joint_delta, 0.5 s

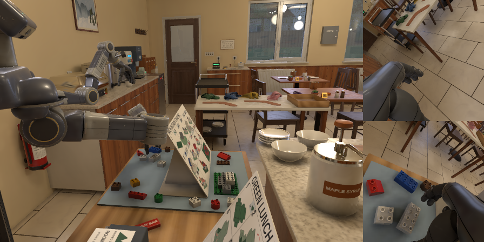R joints 9 78 -92 77 51 -60 52, 554 75 77, 0 -1 -100, 90 44 -1, 78, tips 15 0 125, 24 93 125, 6 93 125, -10 40 66, -22 39 59. L joints 28 87 2 51 4 -101 -7, 620 472 356, 0 0 -100, -94 -34 0, 96, tips 15 12 123, 21 -106 124, 4 -106 125, -13 -107 122, -28 -104 102. Torso joints 547. Base. Camera 15 -914 548, 56 77 -29, 80 -60 -3

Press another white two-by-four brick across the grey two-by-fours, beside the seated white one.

R472481484451482535512501t500500500i500500500m500500500r500500500l500500499 L500501500500500500500500 B500500500
